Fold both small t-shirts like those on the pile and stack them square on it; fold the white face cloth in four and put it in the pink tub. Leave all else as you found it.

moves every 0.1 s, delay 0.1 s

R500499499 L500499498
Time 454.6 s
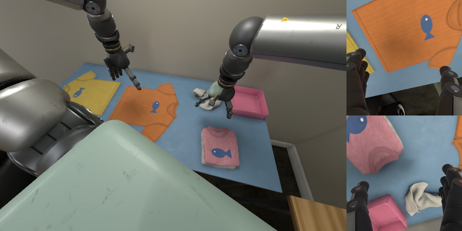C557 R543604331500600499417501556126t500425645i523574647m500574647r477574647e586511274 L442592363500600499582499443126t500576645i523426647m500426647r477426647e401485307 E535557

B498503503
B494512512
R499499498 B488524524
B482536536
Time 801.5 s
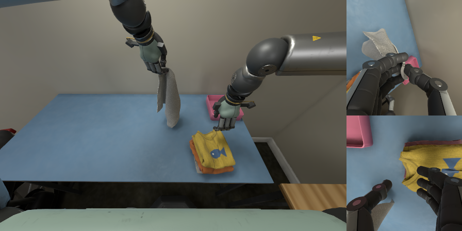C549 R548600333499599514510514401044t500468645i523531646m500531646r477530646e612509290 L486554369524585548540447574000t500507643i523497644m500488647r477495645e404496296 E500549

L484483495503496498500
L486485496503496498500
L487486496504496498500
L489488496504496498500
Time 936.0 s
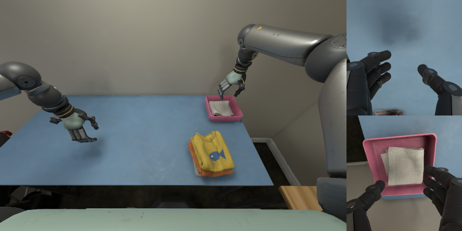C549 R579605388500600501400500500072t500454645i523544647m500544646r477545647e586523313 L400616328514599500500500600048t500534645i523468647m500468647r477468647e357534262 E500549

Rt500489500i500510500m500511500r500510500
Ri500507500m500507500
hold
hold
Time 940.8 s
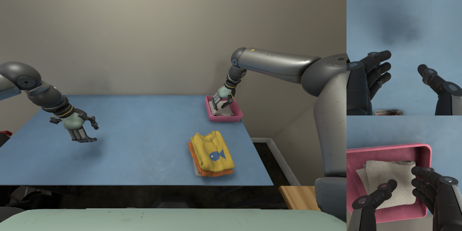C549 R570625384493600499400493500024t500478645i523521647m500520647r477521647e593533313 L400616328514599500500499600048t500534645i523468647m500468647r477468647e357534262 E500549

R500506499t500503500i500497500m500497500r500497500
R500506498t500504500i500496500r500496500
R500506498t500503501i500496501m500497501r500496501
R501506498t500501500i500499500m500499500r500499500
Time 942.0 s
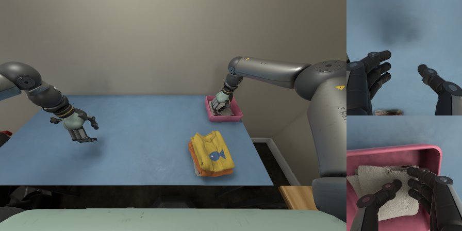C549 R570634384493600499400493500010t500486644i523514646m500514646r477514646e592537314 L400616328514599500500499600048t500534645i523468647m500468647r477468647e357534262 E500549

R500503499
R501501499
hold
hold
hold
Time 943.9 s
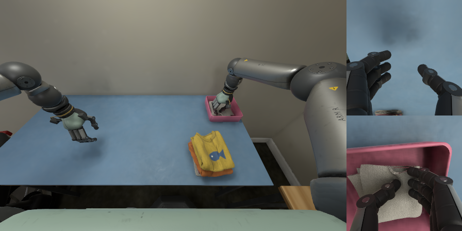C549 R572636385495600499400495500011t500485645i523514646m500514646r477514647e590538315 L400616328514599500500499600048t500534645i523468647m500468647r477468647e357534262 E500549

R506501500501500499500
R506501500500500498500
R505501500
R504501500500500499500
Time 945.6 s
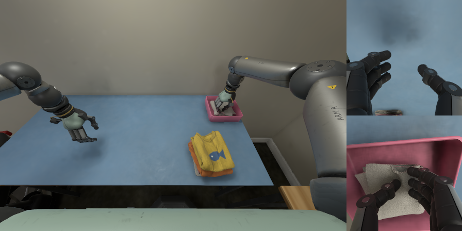C549 R576633386500600500400500500012t500485645i523514646m500514647r477514647e589537315 L400616328514599500500500600048t500534645i523468647m500468647r477468647e357534262 E500549

R501489498
R502489498t500498500i500502500m500501499r500502500
R501489499t500496500i500503500m500503500r500503500
R501489499t500498500i500502500m500502500r500502500
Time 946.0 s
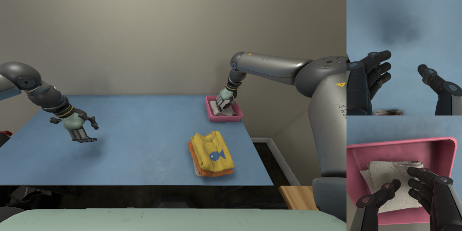C549 R577629386500600500400500500013t500484645i523515646m500515646r477515647e591535315 L400616328514599500500499600048t500534645i523468647m500468647r477468647e357534262 E500549

R501488499t500495500i500504500m500505500r500504500
R502487498t500498500i500502500m500502500r500502500
R502487498t500495500i500505500m500505500r500505500
R502487498t500498500i500502500m500501500r500502500
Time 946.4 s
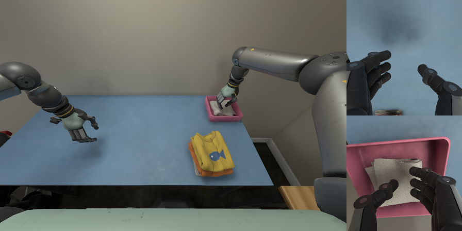C549 R577623386500600500400500500020t500480645i523518646m500518646r477518647e591532314 L400616328514599500500500600048t500534645i523468647m500468647r477468647e357534262 E500549

R502486499t500495500i500504500m500504500r500505500
R502486499t500498500i500501500m500502500r500502500
R501486498t500495500i500504500m500505500r500505500
R501486498t500499500i500502500m500502500r500501500
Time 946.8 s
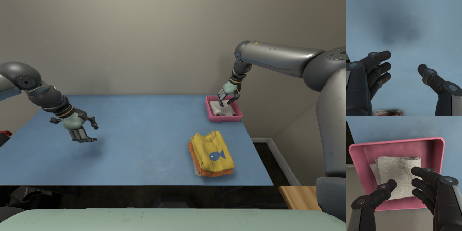C549 R578618386500600500400500500027t500477645i523521646m500522646r477522647e591529313 L400616328514599500500500600048t500534645i523468647m500468647r477468647e357534262 E500549

R502486498t500496500i500505500m500504500r500504500
R502487498t500498500i500502500m500501500r500501500
R502488498t500495500i500505500m500504500r500505500
R502489498t500498500i500501500m500501500r500501500
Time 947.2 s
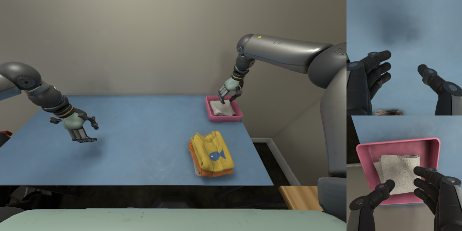C549 R578612385500600501400500500033t500474645i523525646m500525646r477525647e591526313 L400616328514599500500500600048t500534645i523468647m500468647r477468647e357534262 E500549

R502489498t500496500i500504500m500504500r500504500
R501491499t500499500i500501500m500502500r500501500
R501492499t500496500i500504500m500505500r500504500
R501494498t500499500i500501500m500501500r500501500
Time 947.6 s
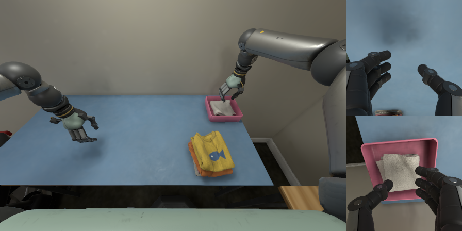C549 R579608385500600500400500500040t500471645i523528646m500528647r477528647e590524312 L400616328514599500500499600048t500534645i523468647m500468647r477468647e357534262 E500549

R501495498t500495500i500504500m500504500r500504500
Rt500498500i500501500m500501500r500501500
Rt500495500i500504500m500504500r500504500
Rt500493500i500507500m500507500r500507500
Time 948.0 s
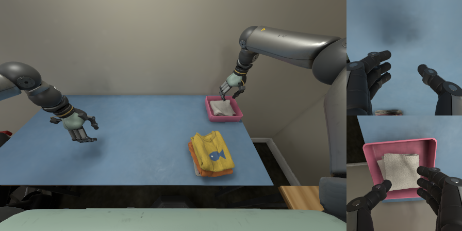C549 R579606385500600500400500500046t500467645i523531647m500531647r477531647e590523312 L400616328514599500500499600048t500534645i523468647m500468647r477468647e357534262 E500549

Rt500490500i500510500m500510500r500510500
Rt500488500i500512500m500511500r500512500
Rt500488500i500512500m500512500r500512500
Rt500489500i500510500m500510500r500510500
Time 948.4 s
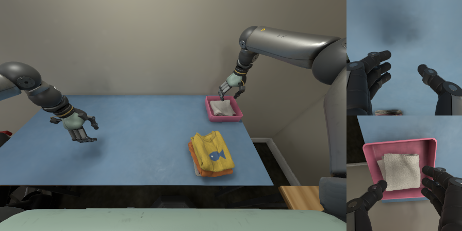C549 R579606385500600500400500500066t500458645i523541647m500541647r477541647e590523312 L400616328514599500500500600048t500534645i523468647m500468647r477468647e357534262 E500549

hold
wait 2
Rm500501500
Rt500496500i500504500m500504500r500504500
Ri500505500m500505500r500505500
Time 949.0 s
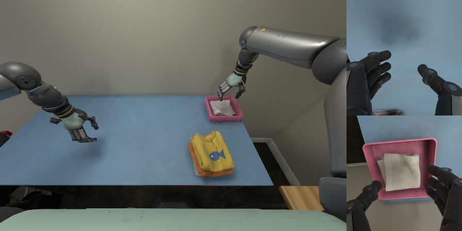C549 R579606385500600500400500500083t500449645i523549647m500549647r477549647e590523312 L400616328514599500500500600048t500534645i523468647m500468647r477468647e357534262 E500549

Rt500496500i500504500m500504500
hold
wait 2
Rt500496500i500504500m500504500r500504500
Rt500495500i500505500
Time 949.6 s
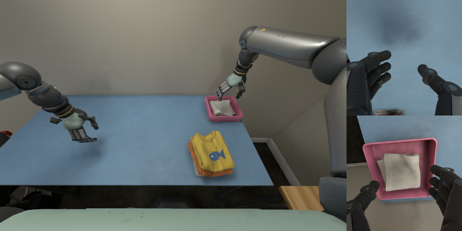C549 R579606385500600500400500500091t500445645i523554647m500554647r477554647e590523312 L400616328514599500500500600048t500534645i523468647m500468647r477468647e357534262 E500549

Ri500504500m500504500
hold
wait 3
R501500498t500503500i500499500m500499500r500500499
R500502498500499500500t500504500i500496500m500496500r500496500
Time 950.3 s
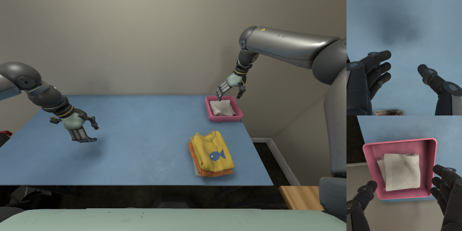C549 R579606385500600500400500500099t500441645i523558647m500558647r477557647e590523312 L400616328514599500500500600048t500534645i523468647m500468647r477468647e357534262 E500549

R500504498t500505500
R499506498i500495500m500496500r500495500
R499506498500499500500i500495500m500496500r500496500
R499507498t500503500i500495500m500496500r500496500e496501502
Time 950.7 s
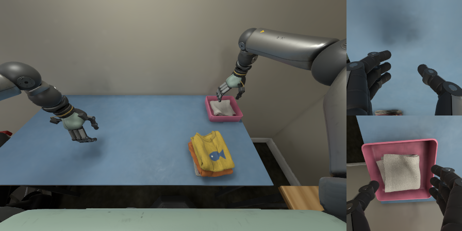C549 R578608385500600500400500499092t500445645i523554647m500554647r477554647e591524312 L400616328514599500500499600048t500534645i523468647m500468647r477468647e357534262 E500549

R499508498i500495500m500495500r500495500
R499508497t500504500i500495500m500495500r500495500
R499508497500499500500i500495500m500495500r500495500
R500509497t500505500i500495500m500495500r500495500
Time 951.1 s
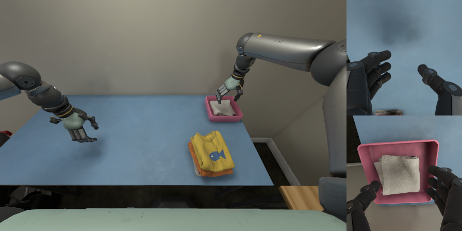C549 R578612385500600500400500498084t500447645i523548647m500549647r477548647e591525312 L400616328514599500500500600048t500534645i523468647m500468647r477468647e357534262 E500549

R499510498t500507500i500495500m500495500r500495500
R499511498500499500500t500510500i500495500m500495500r500495500
R499510498t500509500i500495500m500495500r500495500
R500509498t500508500i500495500m500495500r500495500
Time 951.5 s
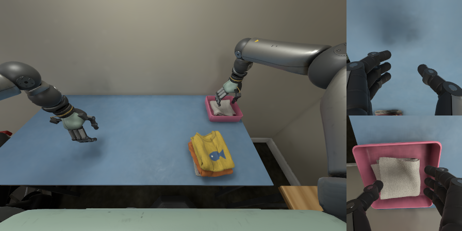C549 R577616384500600500400500496072t500453645i523543647m500544647r477543647e591527313 L400616328514599500500499600048t500534645i523468647m500468647r477468647e357534262 E500549

R500509498t500503500i500495500m500495500r500495500
R500510497500499500500t500504500i500495500m500495500r500495500
R500509498t500505500i500495500m500495500r500495500
R500509498i500496500m500495500r500496500
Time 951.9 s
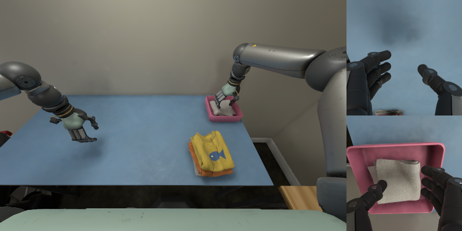C549 R577621384500600500400500495061t500459645i523537647m500538647r477537647e592529313 L400616328514599500500499600048t500534645i523468647m500468647r477468647e357534262 E500549

R500509499t500501500i500499500m500499500r500499500
R501509499t500505499i500497500m500497500r500497500
R501509498t500502500i500499500m500498500r500499500
R501509498t500504499i500498500r500498500
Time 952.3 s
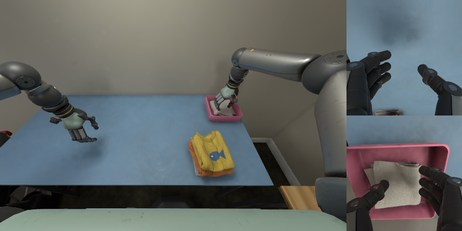C549 R576625384500600500400500495054t500463645i523534647m500535647r477534647e592532314 L400616328514599500500499600048t500534645i523468647m500468647r477468647e357534262 E500549

R501510499t500501500i500500499r500499500
R501510499i500500499
R500510499i500501500
R500509499i500500501
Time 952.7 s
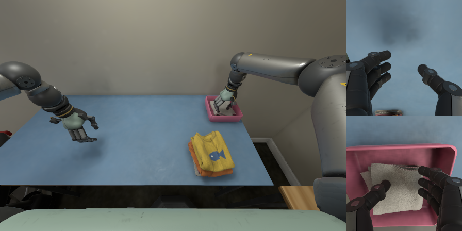C549 R577630384500600500400500495049t500466645i523533646m500533647r477533647e592534314 L400616328514599500500499600048t500534645i523468647m500468647r477468647e357534262 E500549

R501509498
R501509498
R501507499
R500506499
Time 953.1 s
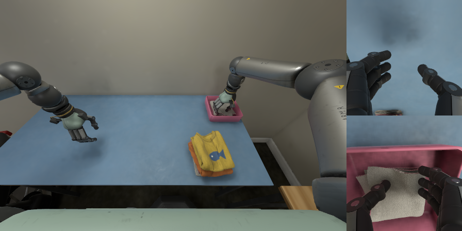C549 R577634384500600500400500495049t500466645i523533647m500533647r477533647e592537314 L400616328514599500500499600048t500534645i523468647m500468647r477468647e357534262 E500549

R500506499
R500505499
Rr500501500
hold
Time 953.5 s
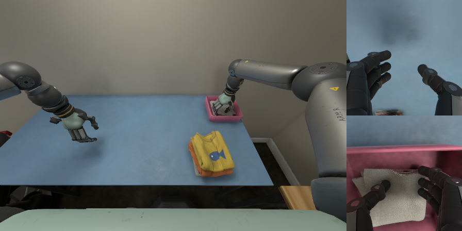C549 R576637384500600500400500495049t500466645i523533647m500533647r477532647e591539315 L400616328514599500500499600048t500534645i523468647m500468647r477468647e357534262 E500549

Rm500501500
hold
Rt500499500
R501500498
Rm500501500
hold
Rr500501500
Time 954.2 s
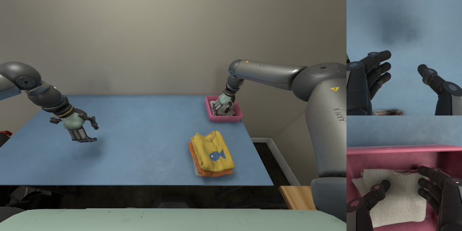C549 R576637384500600500400500495050t500465645i523533647m500533646r477533647e592539315 L400616328514599500500500600048t500534645i523468647m500468647r477468647e357534262 E500549

R501501499m500501500
hold
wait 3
R501500499500499500500t500498500i500502500m500503501r500503500
R502500499
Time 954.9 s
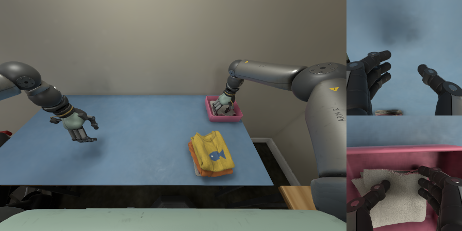C549 R577637384500600500400500495050t500465645i523533647m500533646r477533647e592539315 L400616328514599500500499600048t500534645i523468647m500468647r477468647e357534263 E500549

R502500499500499500500t500496500i500503499m500505500r500505499
R502500499500499500500i500501500r500503500
R502501500500498500500t500495500i500503500m500506500r500505500
R503501500i500502500
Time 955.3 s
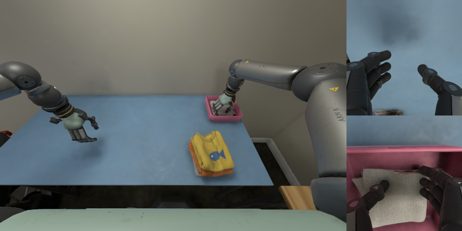C549 R577637384500600500400500493055t500463645i523535647m500536646r477536646e592539315 L400616328514599500500499600048t500534645i523468647m500468647r477468647e357534263 E500549

R503501499501499499500t500494500i500503500m500506500r500505500
R503501499501499499500
R502500499500499500500t500494500i500503500m500505500r500505500
R502501499500499500500t500494500m500505500r500505500
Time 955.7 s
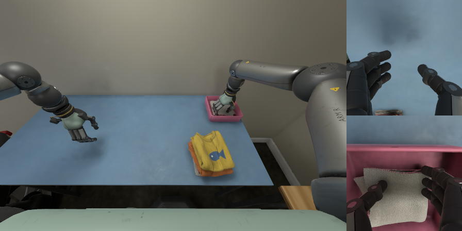C549 R578637384501600500400501491063t500459645i523538647m500540646r477540646e592539315 L400616328514599501500499600048t500534645i523468647m500468647r477468647e357534263 E500549

R502501500500499500500t500494500i500503500m500505500r500505500
R502501500500499500500t500495500r500504501
R501501499500499500500
Rt500499500i500499500m500502501r500501501
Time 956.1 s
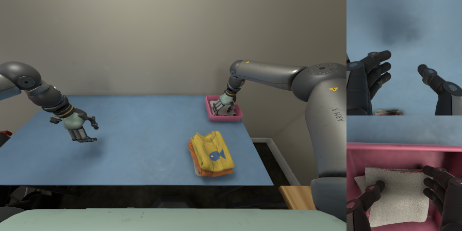C549 R579637385500600500401500489070t500455645i523540647m500543646r477544646e592539315 L400616328514599500500499600048t500534645i523468647m500468647r477468647e357534263 E500549

Rt500505500i500497500m500497501r500497500
Rt500511499i500495499m500494500r500494499
Rt500515498i500493499m500492499r500492499
Rt500512499
Rt500507500i500495500m500494500r500494500
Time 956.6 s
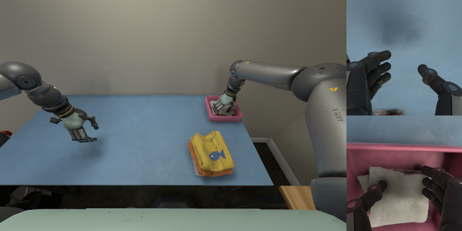C549 R579638384500600500401500489059t500462644i523536646m500539646r477539646e592539315 L400616328514599500500500600048t500534645i523468647m500468647r477468647e357534263 E500549

Ri500496500m500495500r500495500
hold
Rt500501500i500498500
hold
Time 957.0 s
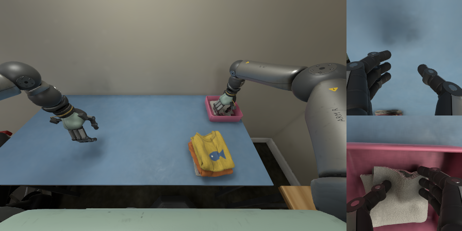C549 R579638384500600500401500489048t500468644i523531646m500534646r477533646e592539315 L400616328514599500500499600048t500534645i523468647m500468647r477468647e357534262 E500549

R501499499t500500501
R501498499
R501496499t500499500
R501495499
R501494498
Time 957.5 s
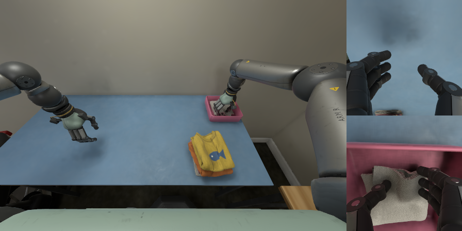C549 R579637384500600500401500489048t500467645i523530646m500533646r477533646e592538315 L400616328514599500500500600048t500534645i523468647m500468647r477468647e357534262 E500549

R501492498
R501491499i500500501
R500491499t500496501i500506501m500504501r500503501
R500490499t500492501i500509501m500507501r500507501
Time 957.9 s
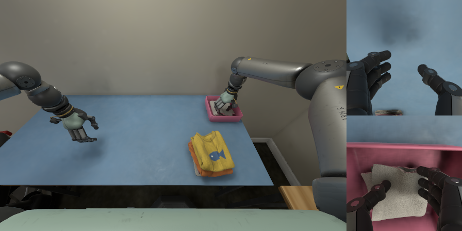C549 R579634384500600500401500489048t500466644i523531646m500533646r477533646e592537314 L400616328514599500500500600048t500534645i523468647m500468647r477468647e357534262 E500549

R500490499t500491500i500510500m500508500r500508500
R500490498t500499500i500501500m500501500r500501500
R500490498500501501500t500498500i500502500m500501500r500501500
R501489499t500498500i500502500m500502500r500502500
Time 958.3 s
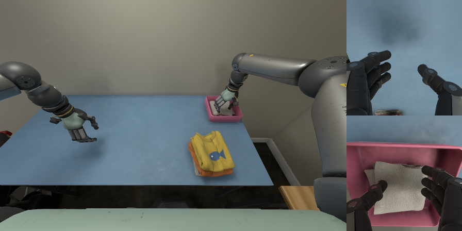C549 R579629384500600500401500489060t500460645i523538647m500539647r477538647e592535314 L400616328514599500500500600048t500534645i523468647m500468647r477468647e357534262 E500549

R501487499500501500500t500494500i500506500m500506500r500506500
R500486499t500498500i500501500m500501500r500502500
R500485499500501500500t500496500i500503500m500503500r500503500
R500484499t500498500
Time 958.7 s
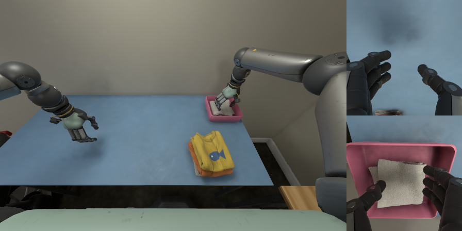C549 R579624384500600500400500491066t500457645i523541647m500542647r477542647e593532313 L400616328514599500500500600048t500534645i523468647m500468647r477468647e357534262 E500549

R500483500500501500500t500495500i500505500m500505500r500505500
R501484499500501500500t500498500i500502500m500502500r500502500
R501484499500501500500t500496500i500504500m500504500r500504500
R501484499500501500500t500498500i500502500m500502500r500502500
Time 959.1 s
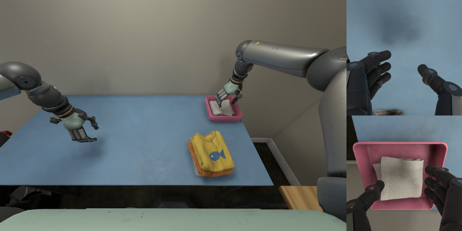C549 R579617385500600500400500492073t500454645i523544647m500545647r477545647e592529313 L400616328514599500500500600048t500534645i523468647m500468647r477468647e357534262 E500549

R500485499500501500500t500495500i500505500m500505500r500505500
R500485500500501500500t500498500i500502500m500502500r500502500
R501486500500501500500t500495500i500504500m500504500r500504500
R501488499500501500500t500498500i500501500m500501500r500501500
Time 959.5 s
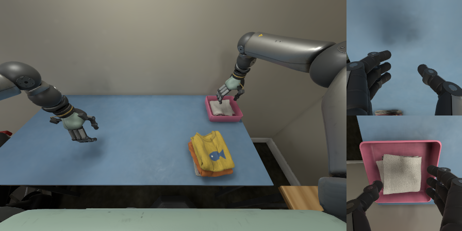C549 R579610385500600500400500494079t500451645i523548647m500548647r477548647e591526312 L400616328514599500500500600048t500534645i523468647m500468647r477468647e357534262 E500549

R500490499500501500500t500495500i500505500m500505500r500504500
R500492499500501500500t500498500i500501500m500501500r500501500
R501494499500501500500t500495500i500504500m500504500r500504500
R501496498500501500500t500493500i500506500m500506500r500507500
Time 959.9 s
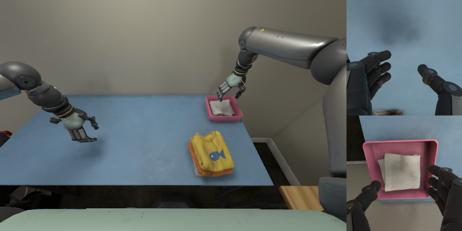C549 R579607385500600500400500495086t500448645i523551647m500551647r477551647e590524312 L400616328514599500500500600048t500534645i523468647m500468647r477468647e357534262 E500549

Ri500507500m500507500
hold
hold
hold
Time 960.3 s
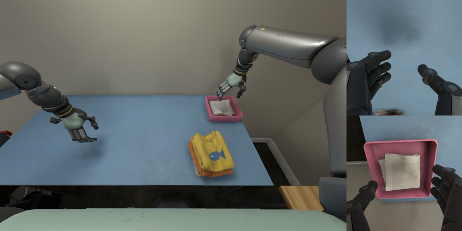C549 R579606385500600500400500496098t500442645i523558647m500558647r477557647e590523312 L400616328514599500500500600048t500534645i523468647m500468647r477468647e357534262 E500549

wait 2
R499498496t500498500i500501500m500501500r500502500 L501498499500501500500t500501500i500498500m500498500r500498500
R497497492e503495497 L502497498500502501500m500499500
R496496489t500498500i500502500m500502500r500502500e506493495 L502496498501503501500t500504500i500495500m500496500r500495500
R496496487t500498500e507493494 L502496497t500501500i500499500m500499500r500499500
